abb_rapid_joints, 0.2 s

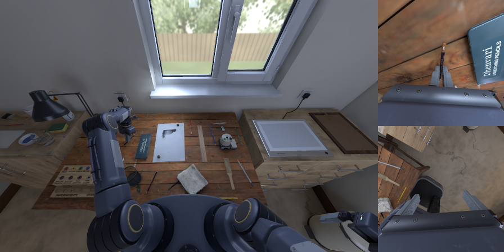R joints 35 -31 -39 120 -27 67 -17, 32 -469 283, 0 0 -100, -77 -64 0, 110. L joints 19 68 -6 47 -30 74 -36, 550 434 31, -31 17 -94, -49 -87 1, 7. Torso joints 520. Base. Head 0 50. Camera 49 1 780, 64 0 -77, 0 -100 0
T_ROB_R: MoveAbsJ [35.5,-31.2,-39.0,119.8,-26.7,67.0,-17.0], vmax, fine, tool0;
T_ROB_R: g_MoveTo 110.0;
T_ROB_L: MoveAbsJ [18.5,68.2,-5.8,47.4,-29.5,74.2,-36.5], vmax, fine, tool0;
T_ROB_L: g_MoveTo 6.9;
Set_torso [520.5];
Set_base [0.0,0.0,0.0];
Set_head [0.0,49.9];

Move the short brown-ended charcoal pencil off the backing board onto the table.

T_ROB_L: MoveAbsJ [18.8,69.6,-6.0,47.0,-29.6,73.1,-36.1], vmax, fine, tool0;
T_ROB_L: g_MoveTo 5.8;
Set_base [-0.2,0.1,0.0];
